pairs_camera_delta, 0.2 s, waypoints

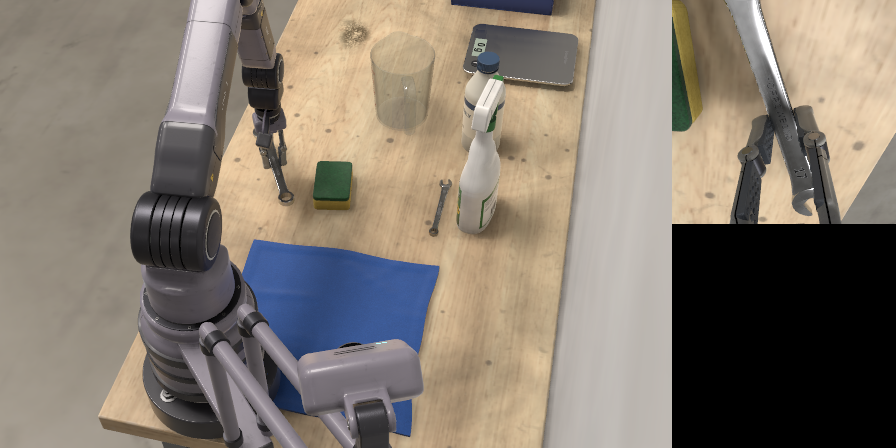R -111 -119 1684, 4 67 74, -97 21 -13, 17. Camera 1213, -4 -67 -74

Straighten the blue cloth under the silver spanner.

position x=+20 y=+25 z=-36 rotation rx=+0.1 ry=+2.6 rz=+2.8 grip=-17
